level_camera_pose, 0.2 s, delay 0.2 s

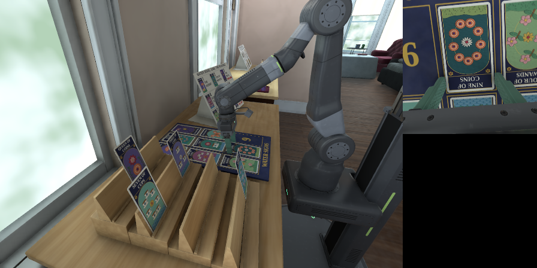R 130 443 712, 19 98 -6, -31 0 -95, 81. Base. Camera 467, 0 48 88, 100 0 0
R533611428519598494469500405081 B500500500

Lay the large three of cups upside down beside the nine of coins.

R532608427518598494470500405095
